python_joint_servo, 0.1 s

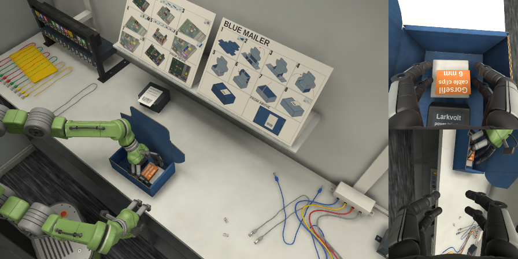R joints 54 -8 77 53 100 -144 -7, 470 -460 1020, 55 33 -77, 67 38 64, 48, tips 18 -32 147, 18 32 147, -18 32 146, -18 -32 147. L joints -34 35 39 17 40 -76 74, 609 -254 887, 21 -50 -84, -92 -39 0, 80, tips 18 48 147, 18 -48 147, -18 -50 146, -18 47 147. Torso joints 690. Base. Camera 383 -955 2168, 32 50 -81, 84 -54 0
right.servo_j([0.943, -0.142, 1.343, 0.934, 1.749, -2.517, -0.117])
right.gripper.move(0.048)
right.move_thumb(0.018, -0.032, 0.147)
right.move_index(0.018, 0.032, 0.147)
right.move_middle(-0.018, 0.032, 0.146)
right.move_ring(-0.018, -0.032, 0.147)
left.servo_j([-0.600, 0.612, 0.688, 0.298, 0.700, -1.319, 1.295])
left.gripper.move(0.080)
left.move_thumb(0.018, 0.048, 0.147)
left.move_index(0.018, -0.048, 0.147)
left.move_middle(-0.018, -0.050, 0.146)
left.move_ring(-0.018, 0.047, 0.147)
torso.move(0.690)
base.move(0.000, 0.000, 0.000)

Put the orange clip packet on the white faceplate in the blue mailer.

right.move_index(0.018, 0.031, 0.147)
right.move_ring(-0.018, -0.031, 0.147)
left.servo_j([-0.598, 0.602, 0.699, 0.301, 0.703, -1.326, 1.298])
left.gripper.move(0.081)
left.move_middle(-0.018, -0.048, 0.146)
left.move_ring(-0.018, 0.048, 0.147)
